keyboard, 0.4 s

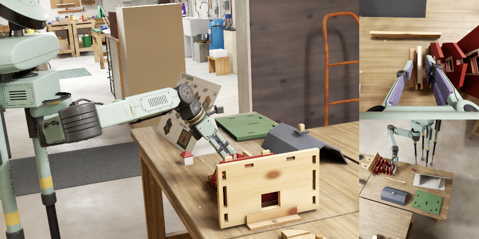R 113 505 1425, 55 82 15, 27 -1 -96, 30. Base. Camera 614, -2 26 97, 100 7 0

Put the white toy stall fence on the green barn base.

> d11 f35 w3
